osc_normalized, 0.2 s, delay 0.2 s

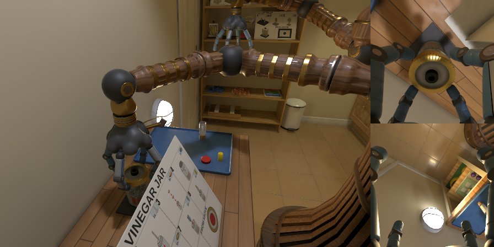R 688 -320 360, 0 0 -100, 0 100 0, 195, tips 0 -110 179, 109 0 179, 0 109 179, -109 0 179. L 685 572 135, 0 0 -100, -96 -29 0, 93, tips 0 56 178, 56 0 178, 0 -56 178, -56 0 179. Base. Camera 299 912 586, 44 -75 -50, -87 -50 -2

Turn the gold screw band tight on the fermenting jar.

[0.000, 0.000, 0.000, 0.000, 0.000, 0.000, -1.00, 0.000, 0.000, 0.000, 0.000, 0.000, 0.000, 0.000, 0.000, 0.000, 0.000, 0.000, 0.000, 0.001, 0.002, 0.027, 0.001, 0.001, 0.014, 0.00, 0.000, 0.000, 0.000, -0.003, 0.000, 0.007, 0.000, 0.000, 0.000, 0.000, 0.000, 0.000, 0.000, 0.000, 0.000]
